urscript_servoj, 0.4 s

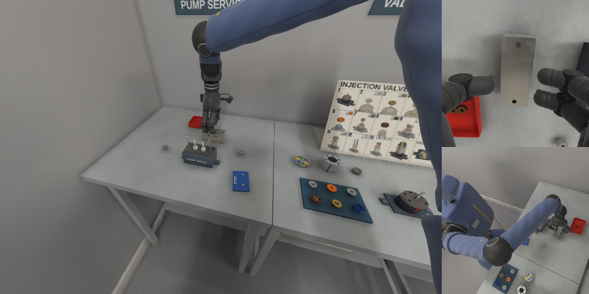R joints 124 9 -119 96 -64 31 7, 758 71 72, 0 0 -100, -98 21 0, 48, tips 0 -36 159, 15 35 160, -15 34 160. Torso joints 504. Base. Head 3 40. Camera 141 2 479, 76 4 -65, 5 -100 0
servoj([2.1695, 0.1649, -2.0738, 1.6771, -1.1158, 0.5373, 0.1250])
rq_move(174)
set_thumb([0.000, -0.036, 0.159])
set_index([0.015, 0.035, 0.160])
set_middle([-0.015, 0.034, 0.160])
set_torso([0.504])
set_base([0.000, 0.000, 0.0000])
set_head([0.0528, 0.7007])

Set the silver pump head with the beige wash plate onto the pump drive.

servoj([2.1261, 0.1653, -2.0805, 1.6895, -1.0994, 0.4877, 0.1391])
set_base([0.000, 0.000, -0.0005])
set_head([0.0552, 0.7011])
